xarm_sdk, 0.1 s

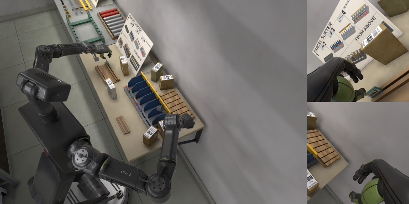R 521 -322 263, 2 1 -100, 100 1 2, 26, tips 15 26 125, 24 67 125, 6 67 125, -10 40 66, -22 39 59. L 611 525 118, 21 21 -96, -97 19 -17, 19, tips 15 -30 124, 24 -64 125, 7 -64 125, -10 -40 66, -21 -39 59. Base. Camera -17 -668 1326, 41 43 -81, 74 -67 1
right.set_servo_cartesian([521.2, -321.5, 263.3, 178.9, -0.4, 90.8])
right.set_gripper_position(229)
right.move_thumb(15.0, 26.2, 124.5)
right.move_index(24.0, 67.0, 125.4)
right.move_middle(6.4, 67.0, 124.9)
right.move_ring(-9.7, 40.2, 66.0)
right.move_little(-21.5, 39.1, 59.3)
left.set_servo_cartesian([610.8, 524.9, 118.2, -170.1, 13.9, -98.8])
left.set_gripper_position(167)
left.move_thumb(15.1, -29.7, 124.4)
left.move_index(24.0, -63.5, 125.2)
left.move_middle(6.7, -63.7, 125.5)
left.move_ring(-9.8, -40.1, 65.9)
left.move_little(-21.5, -39.5, 59.4)
base.move(0.0, 0.0, 0.0)

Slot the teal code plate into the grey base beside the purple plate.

right.set_servo_cartesian([520.9, -321.2, 263.0, 179.0, -0.4, 90.8])
right.set_gripper_position(228)
right.move_thumb(15.0, 25.7, 124.4)
right.move_index(24.0, 67.8, 125.4)
right.move_middle(6.5, 67.0, 124.9)
right.move_ring(-9.8, 40.2, 65.6)
right.move_little(-21.4, 39.1, 59.4)
left.set_servo_cartesian([614.0, 542.1, 105.5, -170.0, 14.1, -98.9])
left.move_thumb(15.1, -29.8, 124.8)
left.move_ring(-9.8, -40.0, 65.5)
left.move_little(-21.2, -39.4, 58.8)
base.move(0.2, -0.1, 0.0)
